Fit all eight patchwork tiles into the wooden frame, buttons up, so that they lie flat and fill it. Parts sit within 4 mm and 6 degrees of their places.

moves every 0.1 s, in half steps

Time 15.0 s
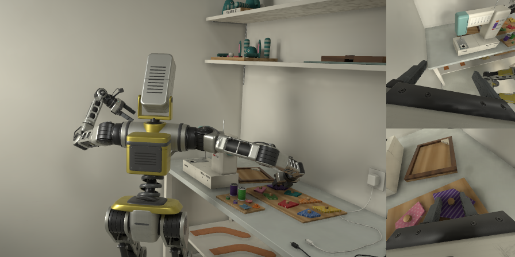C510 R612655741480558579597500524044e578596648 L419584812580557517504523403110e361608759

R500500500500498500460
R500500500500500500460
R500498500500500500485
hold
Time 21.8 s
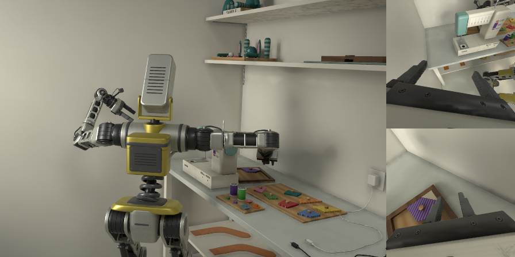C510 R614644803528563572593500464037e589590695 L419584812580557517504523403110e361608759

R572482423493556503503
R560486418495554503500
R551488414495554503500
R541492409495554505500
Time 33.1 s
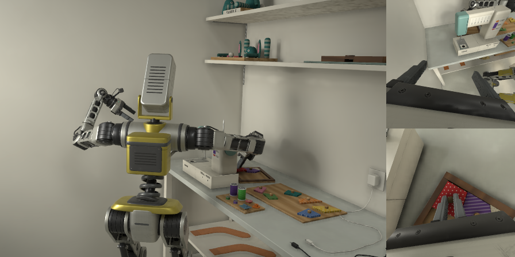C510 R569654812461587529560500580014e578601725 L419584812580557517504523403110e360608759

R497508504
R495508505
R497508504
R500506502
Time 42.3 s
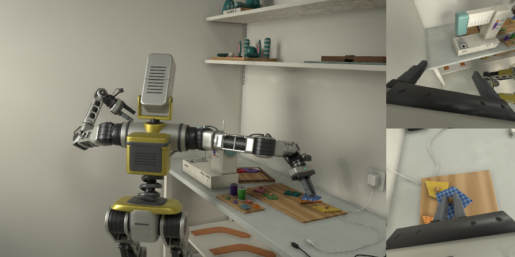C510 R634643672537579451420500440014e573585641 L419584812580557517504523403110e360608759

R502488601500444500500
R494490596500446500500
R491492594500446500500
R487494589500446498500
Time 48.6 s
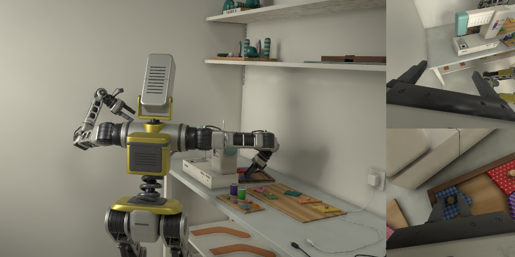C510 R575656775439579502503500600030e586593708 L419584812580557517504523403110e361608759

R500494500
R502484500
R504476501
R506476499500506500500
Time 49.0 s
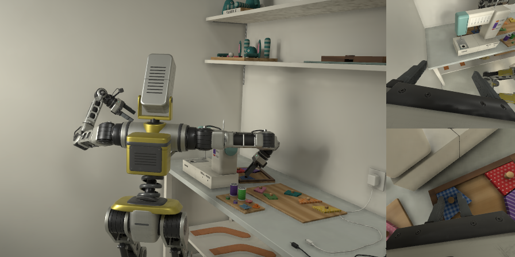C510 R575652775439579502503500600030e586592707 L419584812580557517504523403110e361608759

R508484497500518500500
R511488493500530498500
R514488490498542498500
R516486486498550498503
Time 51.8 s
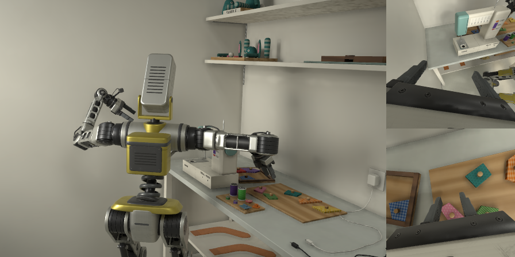C510 R601642730547585522542501409042e577584646 L419584812580557517504523403110e361608759

R506506446498554502500
R501508448498554502500
R497508447499552504500
R492510446499552504500e499506496
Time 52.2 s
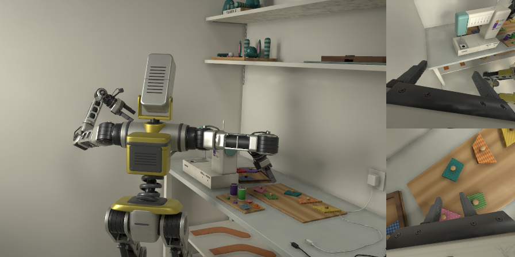C510 R601644718550586501503500400042e577583646 L419584812580557517504523403110e361608759

R486512445500554502500e500508500
R481514451500552502500e500508498
R476516458500546502500e502502500
R476512468500536502500
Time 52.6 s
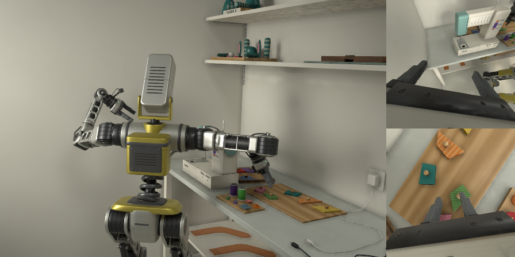C510 R597647707546587483465500406042e577585646 L419584812580557517504523403110e361608759

R480508481500526500500
R489506490500516500500
R495504495
hold
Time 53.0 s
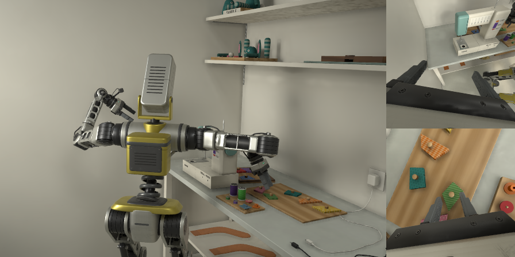C510 R594648704543587477453500412042e577585646 L419584812580557517504523403110e361608759

R500500500
hold
R504504499
R513514494
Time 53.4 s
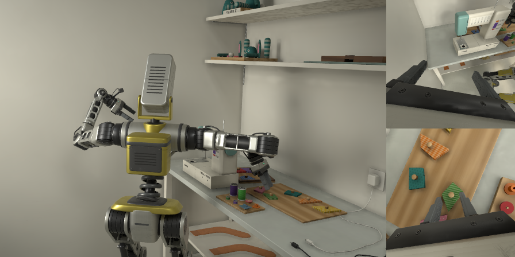C510 R595649704543587477453500412042e577585646 L419584812580557517504523403110e361608759

R515524492500500502500
R513530494
R508528497
R502520498500498500500
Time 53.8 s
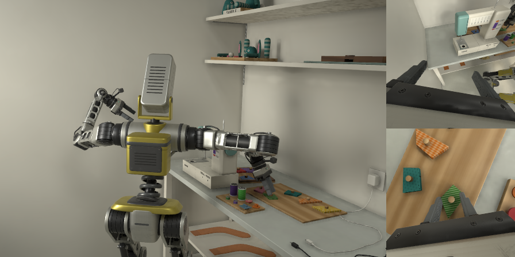C510 R597655702542588477453499412042e577584646 L419584812580557517504523403110e361608759

R500510500
hold
hold
R500500500500500500460
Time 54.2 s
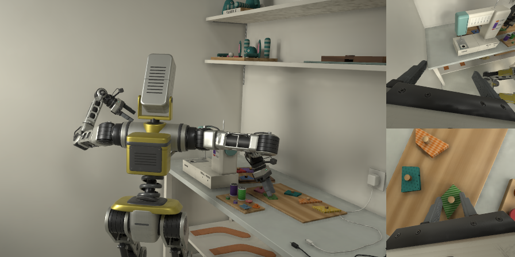C510 R597656703542588477454499411042e578584647 L419584812580557517504523403110e361608759

R500500500500500500460
R500500500500500500460
hold
hold
R500496500
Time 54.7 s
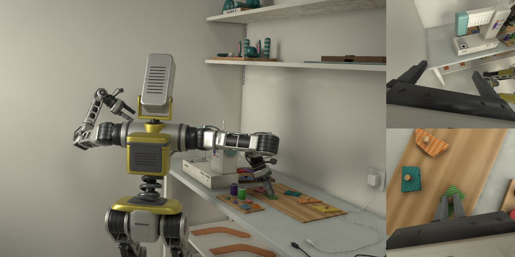C510 R597655703542588477454499411014e578584647 L419584812580557517504523403110e361608759

R500490500
R500480500
R500474500e493508489
R500474500e494504487
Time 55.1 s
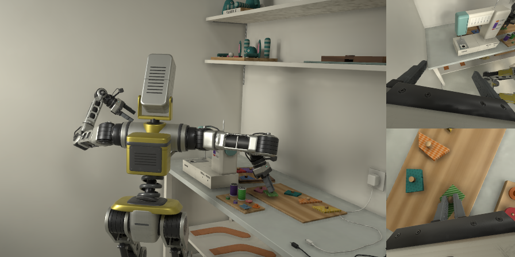C510 R597651703542588477454500411014e577585645 L419584812580557517504523403110e361608759

R500478500e495504491
R500486498e497500493
hold
hold
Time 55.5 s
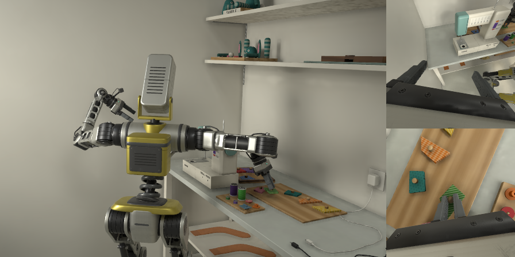C510 R597648702542588477454500411014e576585644 L419584812580557517504523403110e361608759

hold
R509494509
R517488521
R527482540
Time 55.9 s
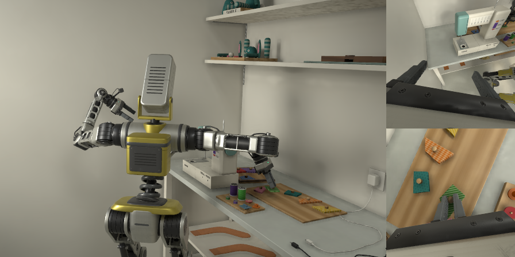C510 R600647705542588477454499411014e577585646 L419584812580557517504523403110e361608759

R532476559500498500500
R531478581
R527482595500498498500
R522488600500498498500
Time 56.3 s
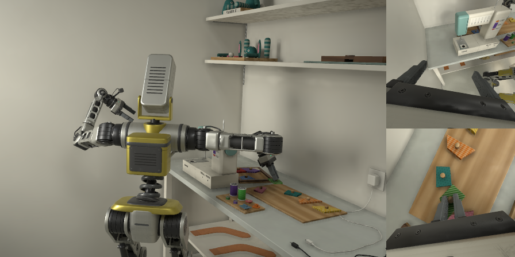C510 R606642724543588478455499411014e585586662 L419584812580557517504523403110e361608759

R516492601
R510496602502496498500
R505500604
R503504606
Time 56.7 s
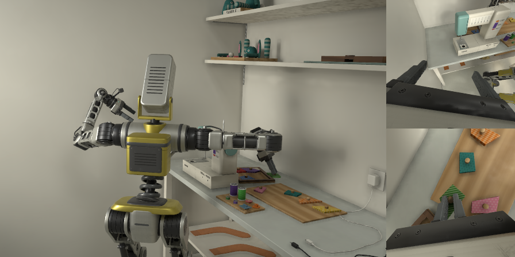C510 R608642747543588479456500410014e589589684 L419584812580557517504523403110e361608759

R499510605500498500500e495502602 Le500498500
R493514602
R488516597
R482526586
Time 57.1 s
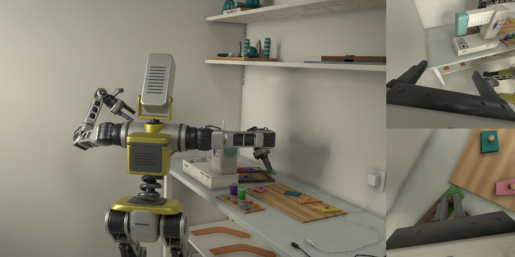C510 R606645769543588479457499410014e587590706 L419584812580557517504523403110e361608759

R480528572
R481524548502498498500
R486518528
R492508513
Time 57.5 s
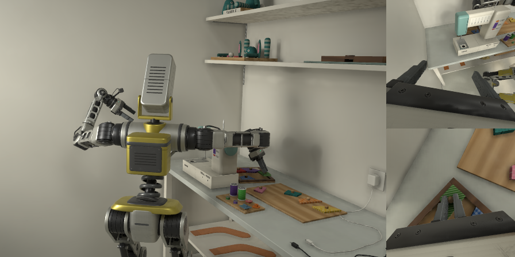C510 R603650778544587480457501410014e583592718 L419584812580557517504523403110e361608759

R497502504
hold
hold
R498506498498498502500
R498510498
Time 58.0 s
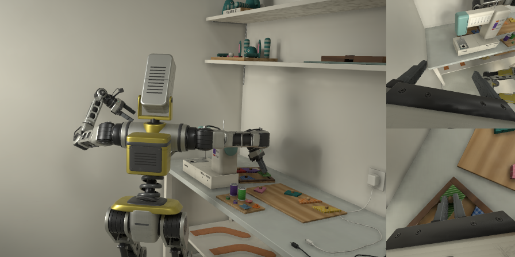C510 R603650778544587480458500409014e582593718 L419584812580557517504523403110e361608759

R498512498
R498514500
R500514500
R500510500
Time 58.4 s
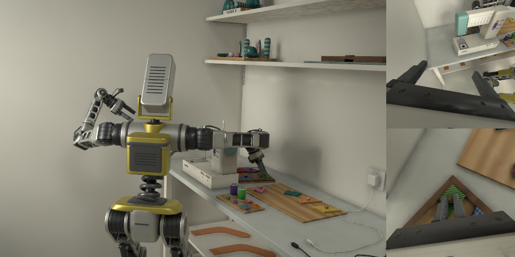C510 R602653778544588479458499409014e582594718 L419584812580557517504523403110e361608759

R502508498
R502508498
R502506498
R502506498
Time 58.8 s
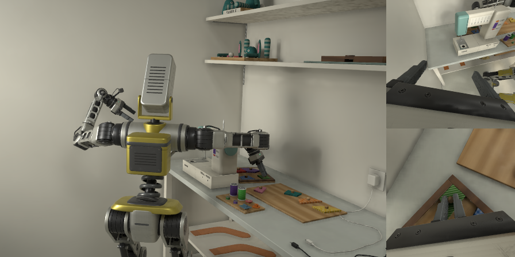C510 R603655778544588479458499409014e582594718 L419584812580557517504523403110e361608759

hold
R500504500
hold
hold
R500502500500500502516
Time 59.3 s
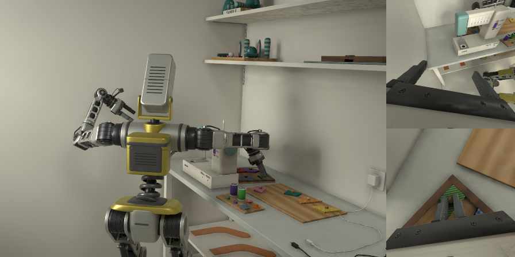C510 R603655778544587480458500409014e582594718 L419584812580557517504523403110e361608759

hold
hold
hold
R500498500
R500492500
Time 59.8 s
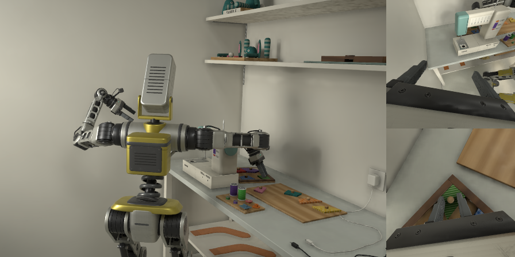C510 R603656778543588479458499409030e582594718 L419584812580557517504523403110e361608759

R498484500
R496476501
R501472492500500498503
R510472469499500496500
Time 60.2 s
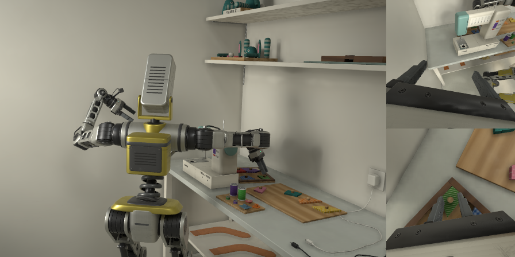C510 R603650776544587480458500409033e583593717 L419584812580557517504523403110e361608759

R522474443497500493504
R532476420497498493500
R536478404495498491504
R539482398495500491500
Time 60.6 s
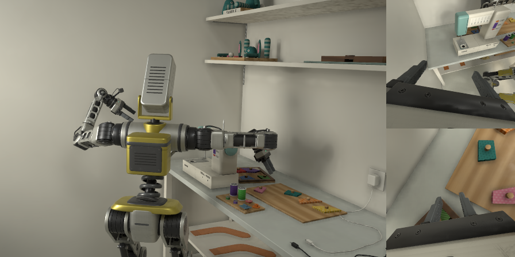C510 R610645758550584478459500409041e588591701 L419584812580557517504523403110e361608759

R541488397495500491503
R541490397495498491500
R541494395495498491500
R541496395495498491500
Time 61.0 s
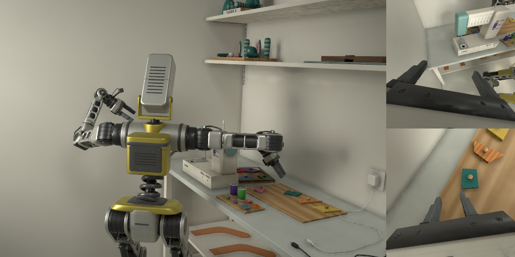C510 R619643735556580476460500408044e589588679 L419584812580557517504523403110e361608759

R541500397495498489500e483492405
R539502396495500489500e477494408 Le504502503
R539502396495500491500e471490409
R541506397497498492500e465486416
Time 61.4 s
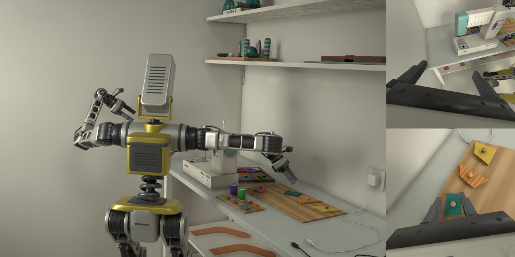C510 R628644712562575474461500408044e584586659 L419584812580557517504523403110e361608759

R538512400495498491500
R535514410495500491500
R528514429497500493500
R519514452499498496500
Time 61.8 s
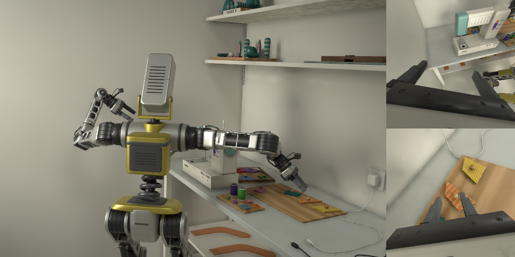C510 R635647694566570473462500407044e577583646 L419584812580557517504523403110e361608759

R510508475
R503504490
hold
hold
hold
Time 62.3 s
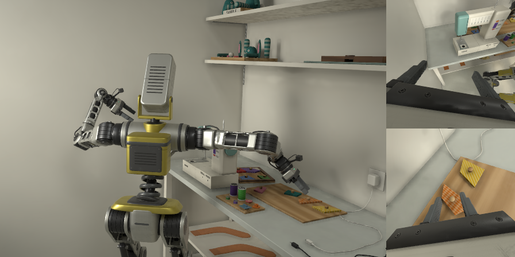C510 R635647692566570473463500407044e575582644 L419584812580557517504523403110e361608759

R508508497
R515520494500502498500
R513530494
R509532495
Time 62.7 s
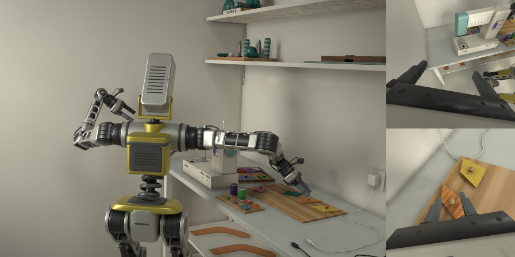C510 R638651691567569473462500408044e576582645 L419584812580557517504523403110e361608759

R507524497
R502514500
R500506502
hold
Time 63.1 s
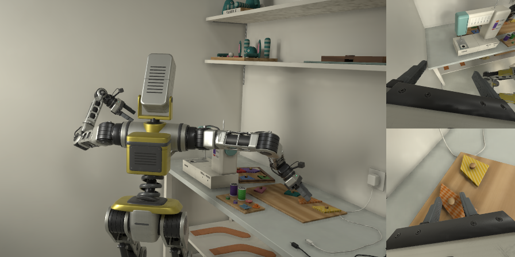C510 R639655690567569473462500408044e577583647 L419584812580557517504523403110e361608759

hold
R500500500500500500460
R500500500500500500460
R500500500500500500468
hold
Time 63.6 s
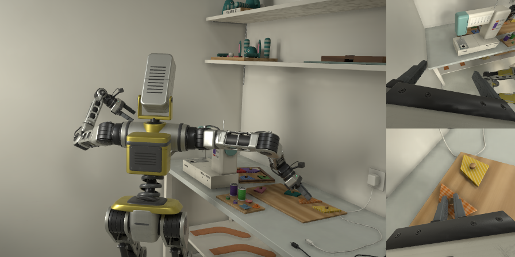C510 R639655690567569473462500408014e577583647 L419584812580557517504523403110e361608759

R498498500
R498494500e495506491
R500486500
R502476500
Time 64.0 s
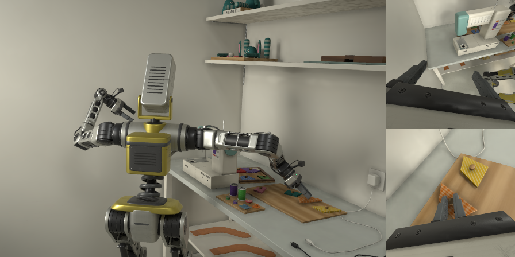C510 R638653690567569473462500408014e577584645 L419584812580557517504523403110e361608759

R500472498
R500476498
R500482500
hold
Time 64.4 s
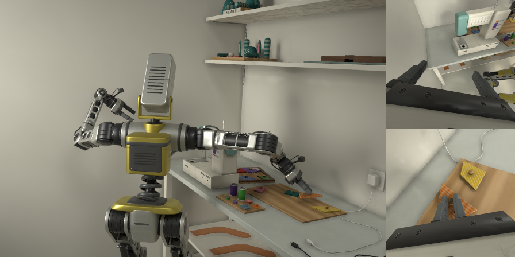C510 R638648690567569473462500408014e575583644 L419584812580557517504523403110e361608759

R500498500
hold
hold
R500494514500492500500
R502488531500484500500
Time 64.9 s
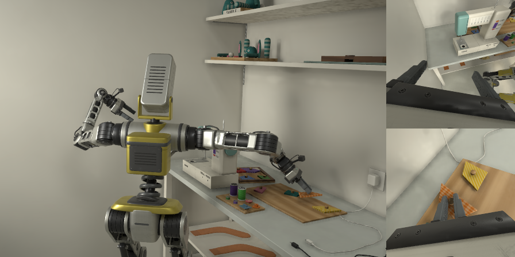C510 R638647692568569475466500406014e575582644 L419584812580557517504523403110e361608759

R496482556500474500500
R490478581500462500500
R482480600500454500500e512504518
R476484610500452500500e515508522
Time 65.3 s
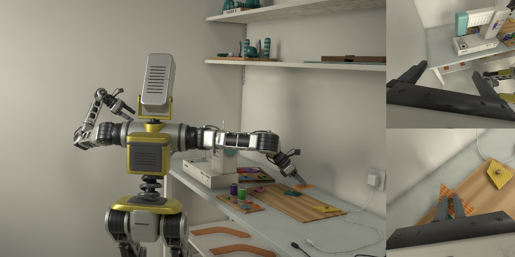C510 R636643711572569496494500400014e577582646 L419584812580557517504523403110e361608759

R471486615500452500500e518508529
R467490615500452500500
R464494612500454500500
R464496610500456500500
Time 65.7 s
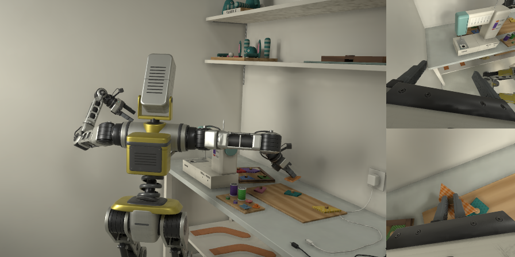C510 R628641736569569521530499405014e582584654 L419584812580557517504523403110e361608759

R462498610500458500500
R460500609500460500500
R458502609502462500500
R458506609502462500500
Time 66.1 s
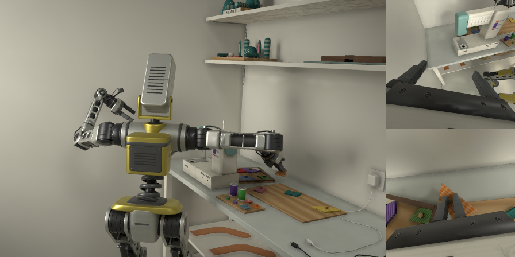C510 R620641761559569541557500418014e586586666 L419584812580557517504523403110e361608759

R454508607500464500500
R453508604500466500500
R451512602500466500500
R451518600500468500500
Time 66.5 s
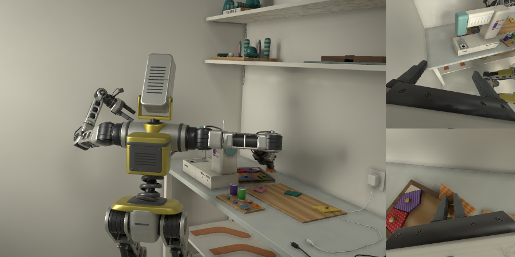C510 R609644784547570555576499436014e589589682 L419584812580557517504523403110e361608759

R453522590500472500500
R455522574500476500500
R465520549502482500500
R476516529502488500500
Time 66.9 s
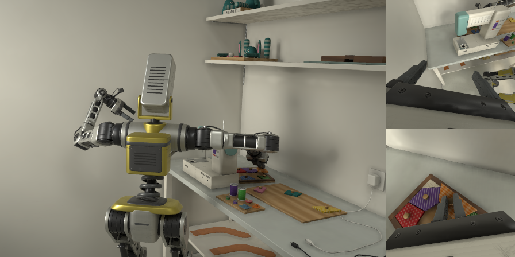C510 R601649798537569562586500449014e589593694 L419584812580557517504523403110e361608759

R488510512500494500500
hold
hold
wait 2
R502506498
